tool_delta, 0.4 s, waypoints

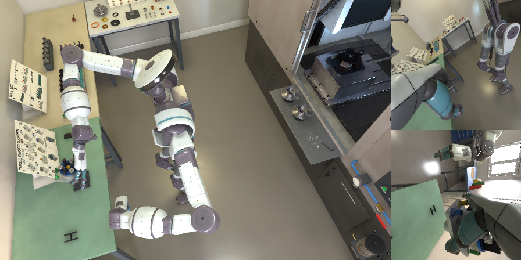R -761 1436 650, -71 67 -23, 41 13 -90, 111, tips 23 15 155, 38 178 119, 2 116 153. L -468 1609 490, -1 100 -1, 34 0 -94, 19, tips 22 -31 153, 23 -85 155, 9 -55 93. Base. Camera 1805, -4 84 53, 100 5 0

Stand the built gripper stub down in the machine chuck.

R498498493499500501485t492511499i500500500m499488499 L502499498500500500500t500500500i500500500m500500500 B385476500
